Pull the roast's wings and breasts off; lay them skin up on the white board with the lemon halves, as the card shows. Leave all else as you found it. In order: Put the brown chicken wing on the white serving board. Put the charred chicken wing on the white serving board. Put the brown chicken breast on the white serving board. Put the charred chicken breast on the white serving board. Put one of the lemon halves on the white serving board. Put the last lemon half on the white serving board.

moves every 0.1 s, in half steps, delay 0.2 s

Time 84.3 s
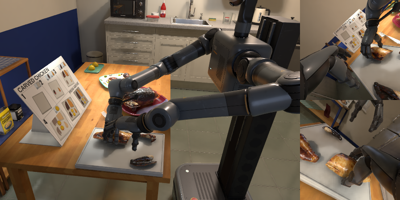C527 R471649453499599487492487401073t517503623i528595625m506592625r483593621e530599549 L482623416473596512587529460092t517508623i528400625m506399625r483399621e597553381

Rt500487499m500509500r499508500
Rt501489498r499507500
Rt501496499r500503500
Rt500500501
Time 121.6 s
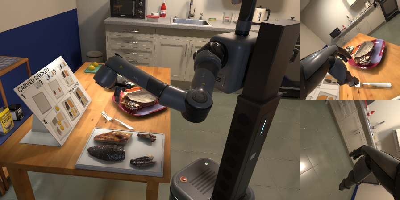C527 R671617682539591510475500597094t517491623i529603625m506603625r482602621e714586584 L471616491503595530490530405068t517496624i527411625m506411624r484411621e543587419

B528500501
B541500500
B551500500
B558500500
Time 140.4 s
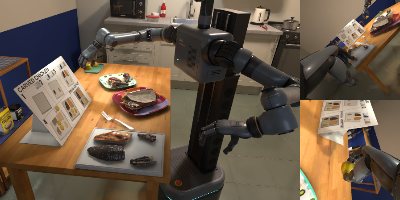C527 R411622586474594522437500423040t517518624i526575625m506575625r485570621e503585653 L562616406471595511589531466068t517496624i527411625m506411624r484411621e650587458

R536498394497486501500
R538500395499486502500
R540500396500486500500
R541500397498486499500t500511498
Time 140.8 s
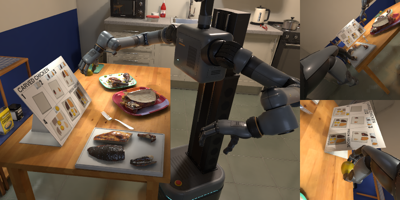C527 R419622560471594519445500416040t517518624i526575625m506575625r485570621e495591644 L562616406471595511589531466068t517496624i527411625m506411624r484411621e650587458

R543500398498486499500
R547500400500486500500
R549498399499486502500
R551498400497486501500
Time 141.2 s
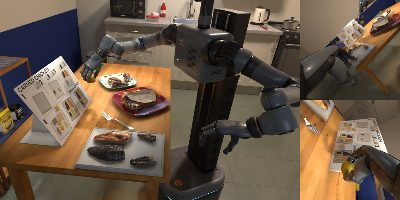C527 R429622538470594516454500411040t516518623i526575625m506575625r485570621e488597632 L562616406471595511589531466068t517496624i527411625m506411624r484411621e650587458

R550500402498486499500
R552500403500486500500
R556500403500486500500
R558498404500488500500
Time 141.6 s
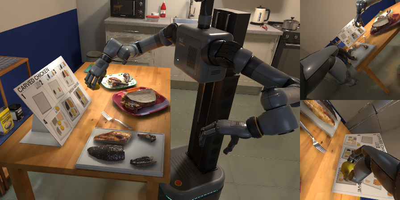C527 R440622516468594512463500407040t516518623i526575625m506575625r485570621e482601617 L562616406471595511589531466068t517496624i527411625m506411624r484411621e650587458

R557498406500488500500
R559500407498486499500t502511498m500497499
R560500408497486501500
R562500409499486502500
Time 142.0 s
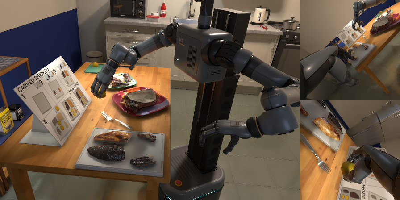C527 R451622498467594510471500404040t516518623i526575625m506575625r485570621e479603600 L562616406471595511589531466068t517496624i527411625m506411624r484411621e650587458

R564498410500486500500
R566498411498488499500
R566500411498488499500e507488421
R565504413497486501500
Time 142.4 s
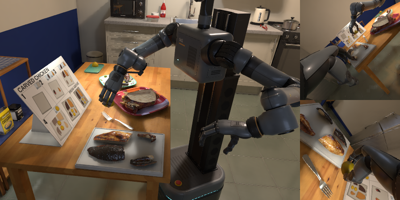C527 R464622479466594507481500402040t516518623i526575625m506575625r485570621e479603582 L562616406471595511589531466068t517496624i527411625m506411624r484411621e650587458

R563512416497486501500
R560522421500488500500
R557534426500490500500
R554544432498490499500
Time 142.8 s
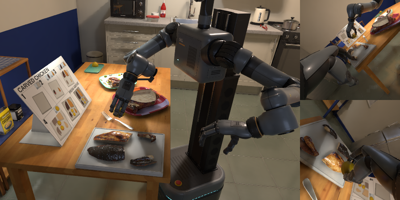C527 R478624460466594503490500400040t516518623i526575625m506575624r485570621e483601566 L562616406471595511589531466068t517496624i527411625m506411624r484411621e650587458

R551550437497490501500
R545552443497490501500
R536554454498492499500
R526554467498494499500
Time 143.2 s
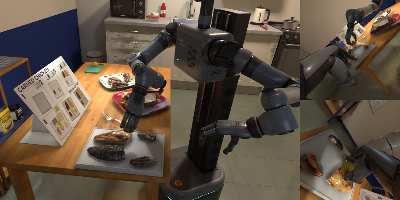C527 R491635444466594501498500400040t516518623i526575625m506575624r485570621e490602555 L562616406471595511589531466068t517496624i527411625m506411624r484411621e650587458

R513550482e516506488
R506542494e502498497
R501528498e494492499
R499518502t503511499e491492499
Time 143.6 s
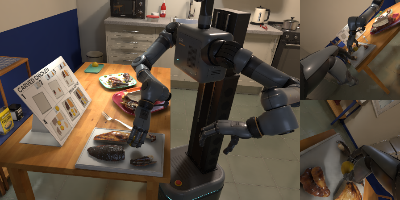C527 R495644439466594500501500400040t516518623i526575625m506575624r485570621e494602551 L562616405471595511589531466068t517496624i527411625m506411624r484411621e650587458

R499508502
hold
R500500500500500500500
hold
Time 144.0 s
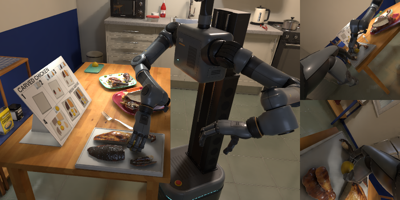C527 R495648439466594499501500400040t518518624i526575625m506575624r485570621e493601552 L562616406471595511589531466068t517496624i527411625m506411624r484411621e650587458

hold
R499502502
R499506502t500511498
R500508500
R500508500
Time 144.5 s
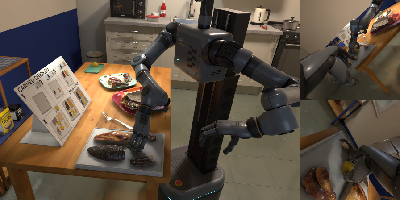C527 R495649439466594500501500400040t518518624i526575625m506575624r485570621e493602552 L562616406471595511589531466068t517496624i527411625m506411624r484411621e650587458

R500508500
R500498500
hold
hold
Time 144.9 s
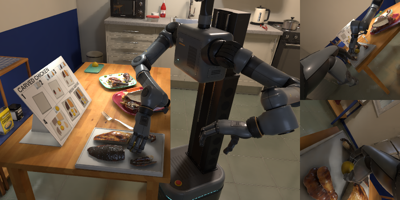C527 R495649439466594500501500400040t516518623i526575625m506575624r485570621e494602551 L562616406471595511589531466068t517496624i527411625m506411624r484411621e650587458

hold
hold
hold
Rt501505500i500496500m500498500
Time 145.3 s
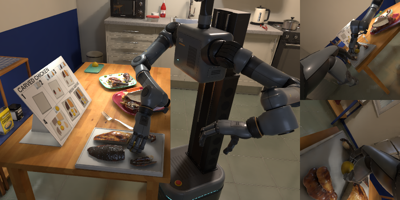C527 R495649439466594500501500400040t516518623i526575625m506575624r485570621e494602551 L562616406471595511589531466068t517496624i527411625m506411624r484411621e650587458

Rt499500500i500499500m500499500
R499500502t500499500i500501500m500501500r500501500
Rt500499500i500502500m500502500r500502500
Rt500498500i500502500m500503500r500503500
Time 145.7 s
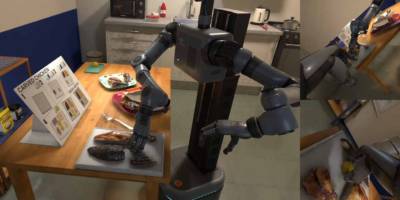C527 R495649439466594499501500400042t516516624i526576625m506575625r485570621e494602552 L562616406471595511589531466068t517496624i527411625m506411624r484411621e650587458

Rt500498500i500503500m500503500r500504500
Rt501491500i501508500m500508500r499512500
Rt501493500i501506500r499512500
hold
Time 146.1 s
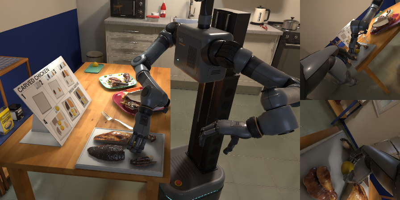C527 R495649439466594499501500400054t516511624i527583625m506582625r485579621e493602552 L562616406471595511589531466068t517496624i527411625m506411624r484411621e650587458

Ri500501500
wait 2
R500498500
R500496500
R500486500
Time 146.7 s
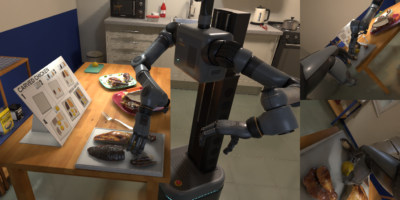C527 R495649439466594499501500400060t517508624i527585625m506585625r484585621e493602552 L562616406471595511589531466068t517496624i527411625m506411624r484411621e650587458

R500474500
R497458505
R493442512500502500500
R483434529500504500500
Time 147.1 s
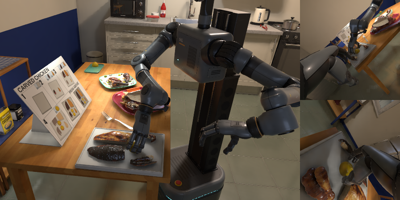C527 R495644439466594499501500400060t517508624i527585625m506585625r484585621e492600552 L562616406471595511589531466068t517496624i527411625m506411624r484411621e650587458

R468436551502508501500
R458442568502510501500
R450446578501512498500e459492562
R447454583501514498500e461492567
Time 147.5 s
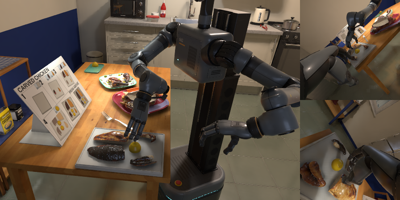C527 R489630449465594501496499400060t517508624i527585625m506585625r484585621e485598559 L562616406471595511589531466068t517496624i527411625m506411624r484411621e650587458

R447466587502514501500
R447478592502514501500
R444488592501514498500
R442498596501514498500
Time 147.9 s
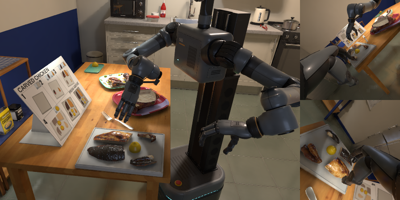C527 R479623465465594503487499401060t517508624i527585625m506585625r484585621e478598575 L562616406471595511589531466068t517496624i527411625m506411624r484411621e650587458

R444502597503514499500
R444502597503514499500
R445500595502514501500
R447500596502516501500
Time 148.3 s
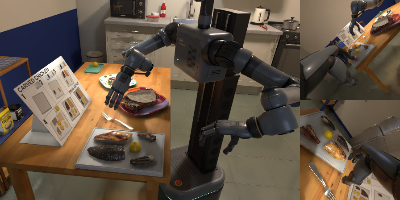C527 R465622488467594508476499403060t517508624i527585625m506585625r484585621e477600594 L562616406471595511589531466068t517496624i527411625m506411624r484411621e650587458

R447500599500516500500e511488589
R447500599501514498500
R448500597503514499500
R450500598502514501500
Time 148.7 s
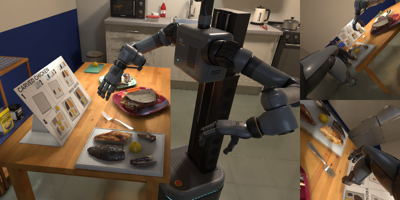C527 R453622509468594511466499406060t517508624i527585625m506585625r484585621e479598614 L562616406471595511589531466068t517496624i527411625m506411624r484411621e650587458

R452500599500514500500
R453500600500514500500
R453500600502514501500
R453500600502514501500
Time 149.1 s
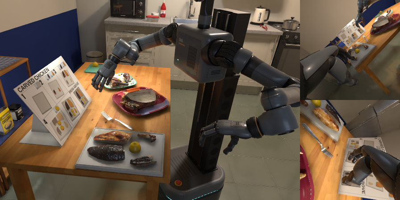C527 R444622527469594514458499409060t517508624i527585625m506585625r484585621e486593632 L562616406471595511589531466068t517496624i527411625m506411624r484411621e650587458

R455500601501516498500
R458500600501516498500
R460500601500514500500e545442558
R460500604502514501500
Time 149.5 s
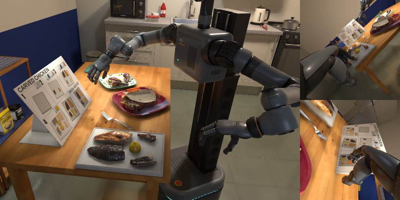C527 R433622552471594518447500415060t517508624i527585625m506585625r484585621e494585646 L562616406471595511589531466068t517496624i527411625m506411624r484411621e650587458

R462498605502514501500
R463498603500514500500
R465500604500514500500
R465500604502514501500
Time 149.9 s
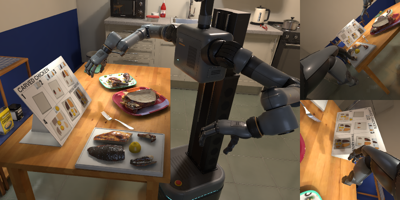C527 R425622571472594520440500420060t517508624i527585625m506585625r484585621e504571657 L562616406471595511589531466068t517496624i527411625m506411624r484411621e650587458

R467500605502514501500e537452517
R469500605500514500500e537480517
R470500607501516498500
R472500608501516498500
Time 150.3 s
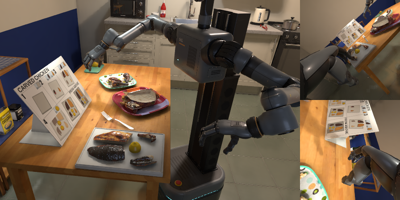C527 R418621594474594523432499427060t517508624i527585625m506585625r484585621e513561661 L562616406471595511589531466068t517496624i527411625m506411624r484411621e650587458

R472500608502514501500
R475500608502514501500
R476500606503514499500
R476500606501514498500
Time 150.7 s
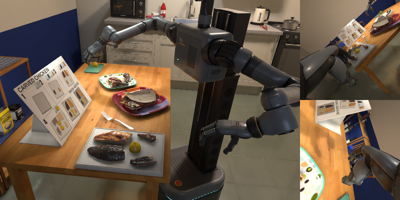C527 R411621620477594526423499436060t517508624i527585625m506585625r484585621e519565664 L562616406471595511589531466068t517496624i527411625m506411624r484411621e650587458

R476500609500514500500
R477504607502514501500e503500502
R479508604502514501500
R480514599500514500500
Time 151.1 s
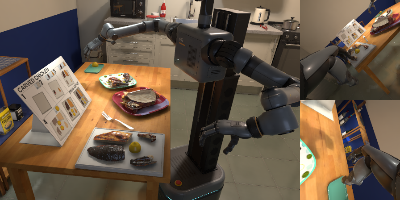C527 R406622640480594527418499443060t517508624i527585625m506585625r484585621e520567664 L562616406471595511589531466068t517496624i527411625m506411624r484411621e650587458

R482520596500514500500
R483526594503512499500
R484530592503512499500
R483528589502512501500
